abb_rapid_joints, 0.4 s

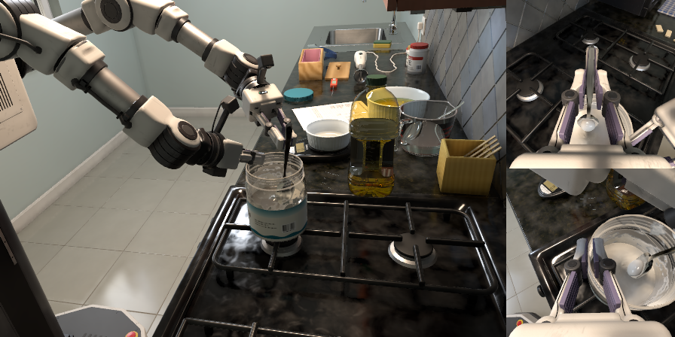R joints 114 -14 71 102 -44 51, 748 36 180, 43 75 -50, 86 -50 0, 5. L joints 110 -10 54 98 -44 62, 823 -16 250, 53 -77 -37, -82 -57 0, 12. Torso joints 782. Camera 945 -687 567, -24 84 -48, 97 22 -9
T_ROB_R: MoveAbsJ [113.7,-13.9,70.7,101.9,-43.8,51.1], vmax, fine, tool0;
T_ROB_R: g_MoveTo 5.5;
T_ROB_L: MoveAbsJ [110.2,-9.6,54.1,97.7,-44.4,62.4], vmax, fine, tool0;
T_ROB_L: g_MoveTo 11.8;
Set_torso [782.4];

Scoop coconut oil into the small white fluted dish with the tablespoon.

T_ROB_R: MoveAbsJ [113.6,-14.0,70.6,101.9,-43.6,51.0], vmax, fine, tool0;
T_ROB_R: g_MoveTo 0.0;
T_ROB_L: MoveAbsJ [108.0,-9.6,52.9,96.9,-43.6,62.2], vmax, fine, tool0;
T_ROB_L: g_MoveTo 0.2;
